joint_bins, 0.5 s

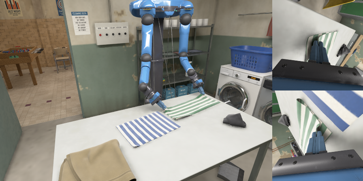R joints 32 23 44 56 -64 167, 589 -338 874, 56 52 -64, -43 -48 -77, 2. L joints -22 -4 82 -31 -41 -43, 525 112 872, 70 7 -71, 70 10 70, 2. Torso joints 835. Base. Camera 1490 -947 1476, -85 36 -39, 40 92 -3

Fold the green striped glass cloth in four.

129 130 119 133 131 126 0 126 129 121 120 132 137 0 128 128 128 128
